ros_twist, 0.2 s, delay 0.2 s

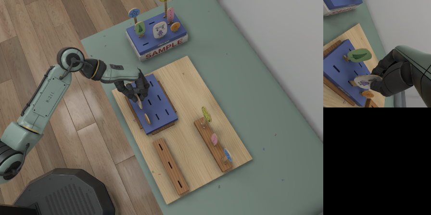R 624 128 923, 5 -54 -84, 100 -4 9, 0, tips 19 46 149, 31 64 151, 8 66 150, -13 50 71. Camera 543 -293 1846, 14 35 -93, 88 -47 -4

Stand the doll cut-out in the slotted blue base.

twist: {linear: {x: 0.000, y: 0.001, z: -0.015}, angular: {x: 0.00, y: 0.00, z: 0.00}}
gripper: {position: 0.000}
thumb: {thumb_x: 0.000, thumb_y: 0.000, thumb_z: 0.000}
index: {index_x: 0.000, index_y: 0.000, index_z: 0.000}
middle: {middle_x: 0.000, middle_y: 0.000, middle_z: 0.000}
ring: {ring_x: 0.000, ring_y: 0.000, ring_z: 0.000}
